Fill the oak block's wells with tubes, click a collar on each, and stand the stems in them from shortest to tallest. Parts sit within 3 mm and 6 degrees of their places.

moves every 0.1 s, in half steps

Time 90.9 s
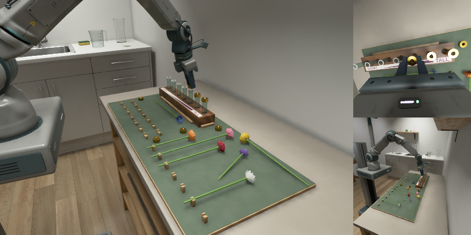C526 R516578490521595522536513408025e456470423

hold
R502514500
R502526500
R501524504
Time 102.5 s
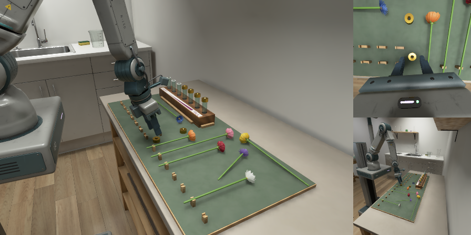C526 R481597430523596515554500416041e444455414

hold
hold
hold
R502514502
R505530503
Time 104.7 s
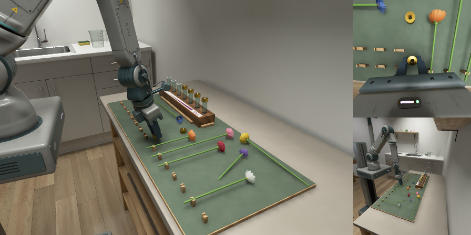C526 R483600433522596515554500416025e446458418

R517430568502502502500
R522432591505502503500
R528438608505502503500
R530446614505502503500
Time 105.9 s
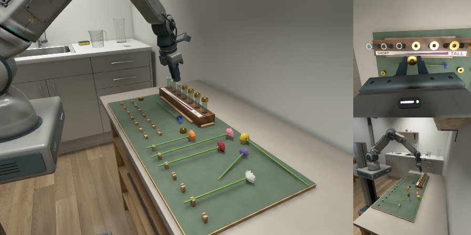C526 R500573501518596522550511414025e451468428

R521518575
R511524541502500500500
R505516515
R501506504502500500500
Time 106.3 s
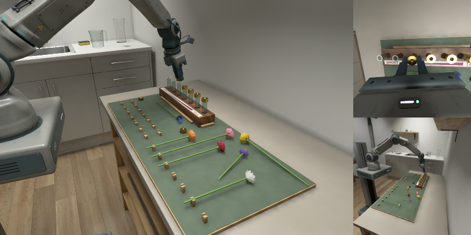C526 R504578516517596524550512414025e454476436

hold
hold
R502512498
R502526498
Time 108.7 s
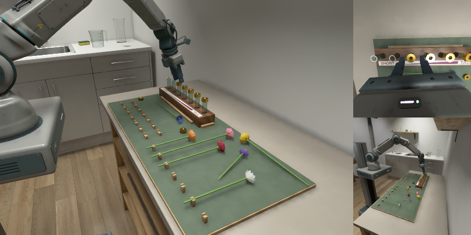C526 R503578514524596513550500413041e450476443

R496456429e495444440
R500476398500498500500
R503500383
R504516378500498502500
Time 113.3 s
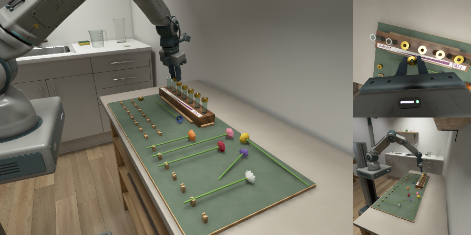C526 R500574508511596526571510430025e457472426

R488500613505490503500
R491512590504494501500
R494522557502496500500
R497520525502498500500
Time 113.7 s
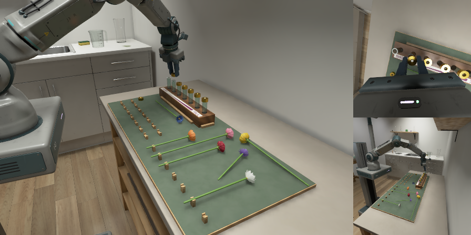C526 R497576528508596528574513435025e458483438

hold
R500502500
hold
hold
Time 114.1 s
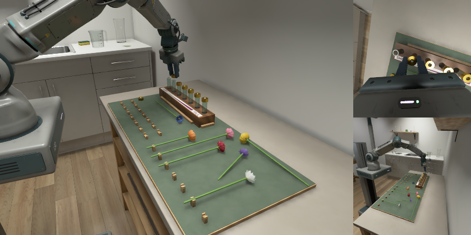C526 R497578529508595529575513435025e459484439

R500514500
R500526500
R497522503
R495510505
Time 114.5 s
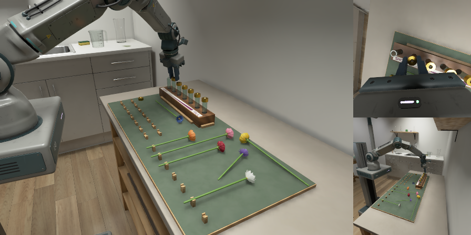C526 R497581529508595529575513435025e459486440

R495504503498500498500
R498506500495500495500
R502506498489500488500
R500504498486500483500
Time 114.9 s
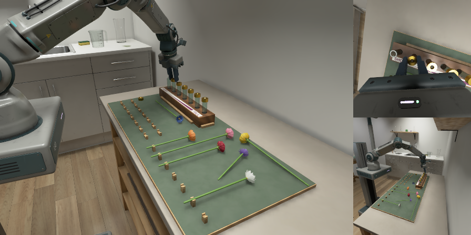C526 R497583529511596526575509434025e457486443

R500510500491500488500
R500516500497500495500
R503508497
R500502498
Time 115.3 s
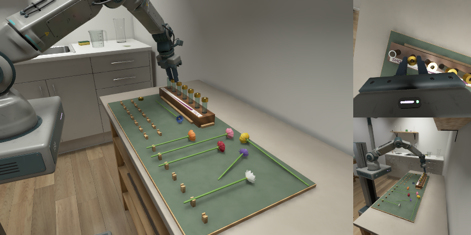C526 R497584529518596521575500434025e454485446

R500500500
hold
hold
R500500500500500500516
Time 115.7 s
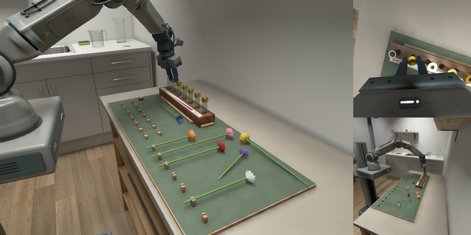C526 R497584529518596521575500434025e454485446

hold
hold
hold
R500494498
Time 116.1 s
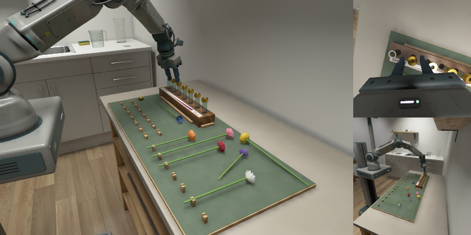C526 R497584529518596521575500434041e454485446

R499482496
R485468495
R457458493
R425470496
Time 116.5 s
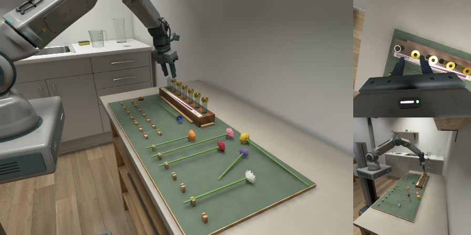C526 R491577528518596521575500434041e451479444

R401500497498498500500e462458502
R389532500
R390550502
R396560501500498500500
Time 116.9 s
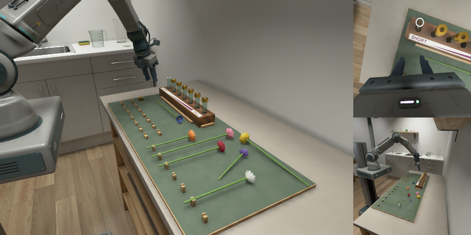C526 R467584528518596520576500435041e442473448

R406568502
R431566503
R460552503
R482530502
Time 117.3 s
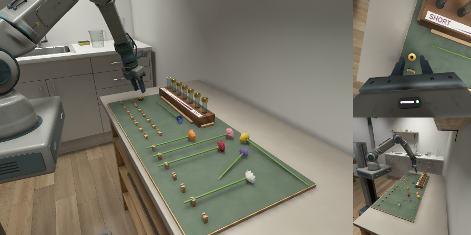C526 R455596529518596520577499436041e434475457

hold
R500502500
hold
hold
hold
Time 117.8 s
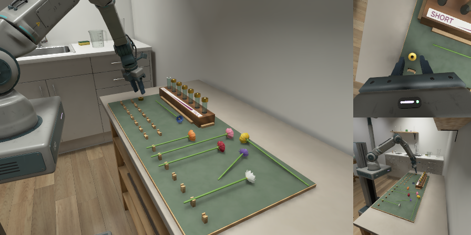C526 R454597529518596520577500436041e433476457

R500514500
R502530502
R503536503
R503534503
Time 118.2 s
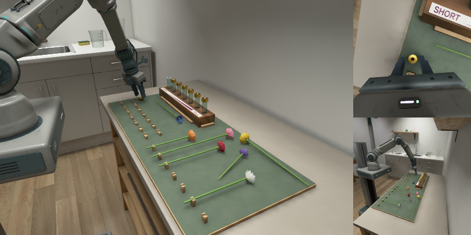C526 R455603529518596520577500436041e434479460

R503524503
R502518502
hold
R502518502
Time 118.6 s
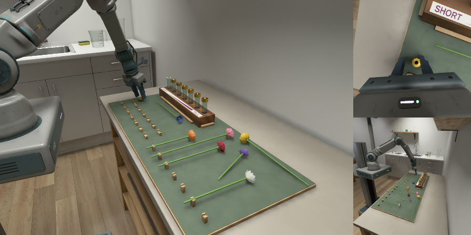C526 R455604529518596520576499435041e433480461

hold
hold
R500500498
R499482496
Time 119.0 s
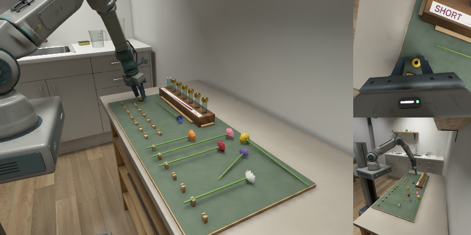C526 R455603529518596519576499436041e433480461

R500470490
R500470484
R500482482
R500492484
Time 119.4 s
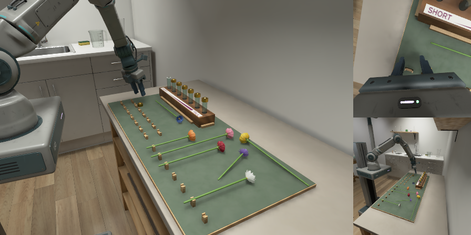C526 R455599526518596520577499436041e433475457

R502496489
hold
hold
hold
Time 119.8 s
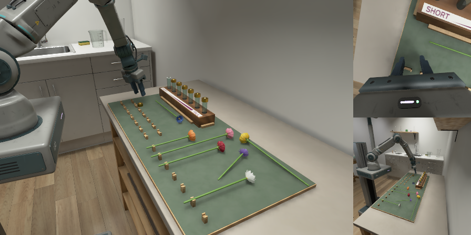C526 R455598525518596520577500436041e433474456

R499486494500504500500
R500472484500512500500
R502474452500528500500e479464480
R504490425500540500500
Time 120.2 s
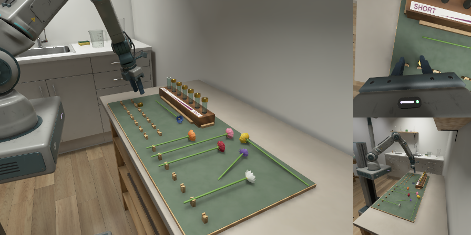C526 R455594518520596518566500425041e431470454

R505510431500536500500
R505522456500524500500
R504518481500512500500
R501506494
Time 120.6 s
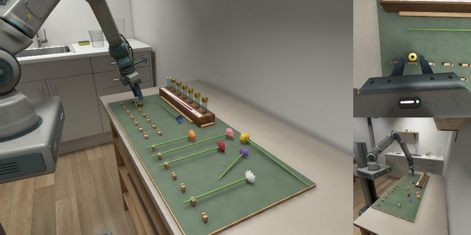C526 R456597510523596515554500416041e426467454

hold
hold
R504516501
R504532501
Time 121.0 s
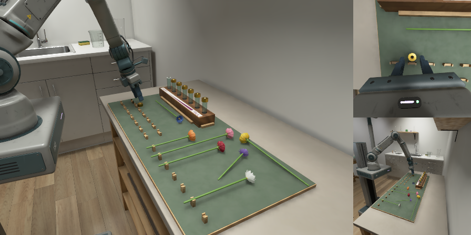C526 R456598510523596514554500416041e426468455

R505538503
R503532503
R502524502
R502514502
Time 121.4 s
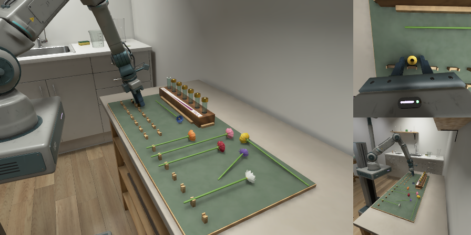C526 R457606510523596514554500416041e426473460

hold
R500502500
hold
hold
R500500498500500500460
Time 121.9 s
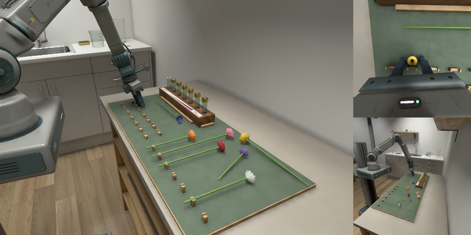C526 R457606511523596514554500416041e426473460

hold
R500498500
hold
hold
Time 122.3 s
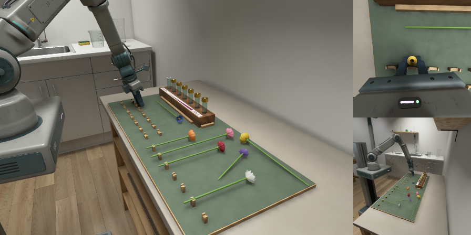C526 R457606511523596514554500416025e426473460

R502486500
R505468503500502502500
R518442515502504502500
R535424529505506503500
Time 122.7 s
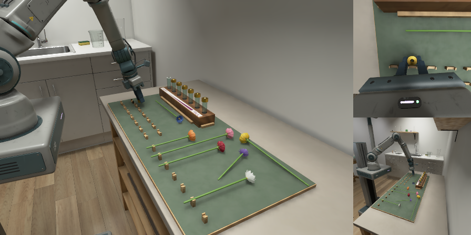C526 R459599512523596515553501415025e428470456

R556414549507510505500
R576416563507512505500
R586426573509514504500
R587440577509514504500
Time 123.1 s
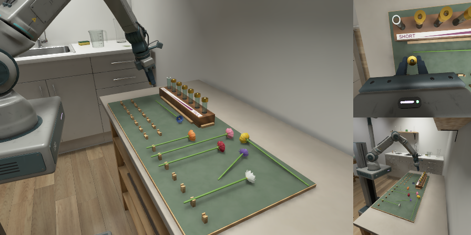C526 R474582525521596518545507411025e437470449

R584456575509510502500
R577474569507508503500e539564520
R556498549504506501500
R535514527504504499500
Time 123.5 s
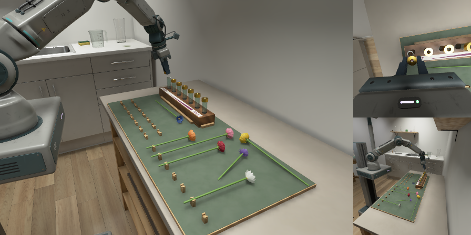C526 R490576539520596520539511409025e445483453

R513510513
hold
hold
hold
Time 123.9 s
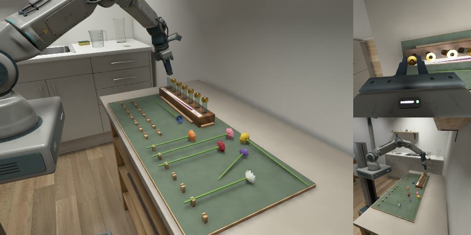C526 R492578540521595522538512408025e446485454

R498516500
R498528500
R497524505
R497510507
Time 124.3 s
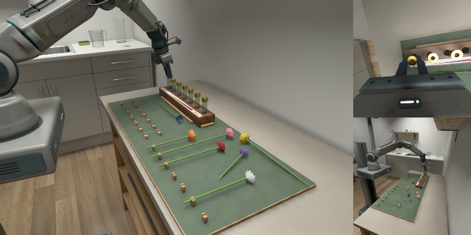C526 R491582541521595522538512408025e446487456

R499506504498500500500
R500506500496500499500
R500506500487500495500
R498504500479500490500
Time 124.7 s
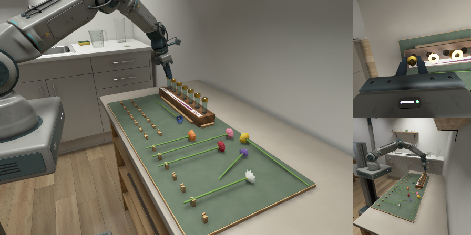C526 R491583541522596517538507408025e445489458

R498510500484500493500
R502516498493500497500
R502508498
R500502500
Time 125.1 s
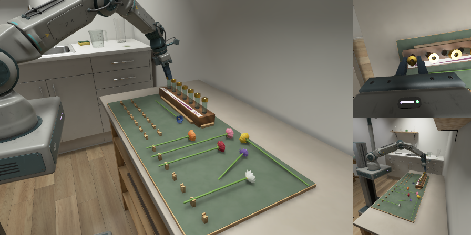C526 R491584541525596510539500408025e442492462

hold
hold
R500502498500500500516
hold
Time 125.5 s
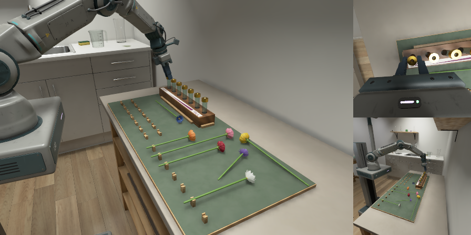C526 R491584541525596510539499408040e442492462

hold
hold
R500496500
R498484500
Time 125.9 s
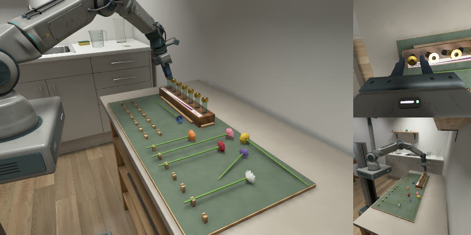C526 R491584541525596510539499408041e442492462

R499470494
R507458468498498502500
R519452436497496507500
R532460405494494510500
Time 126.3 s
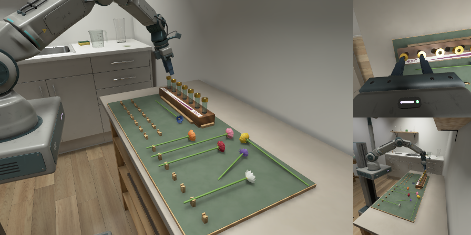C526 R492576535523597509540499408041e443484456

R542476384492492510500
R548492377492490512500e543464419
R550498376491490514500e545476418
R550504376489490515500e543486425
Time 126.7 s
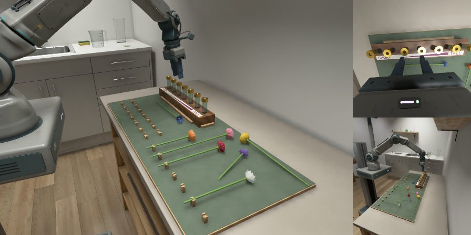C526 R502573509514599505546498411041e452475439

R548506377489490515500
R550510376489488515500
R552512376487488517500
R550514376487488517500
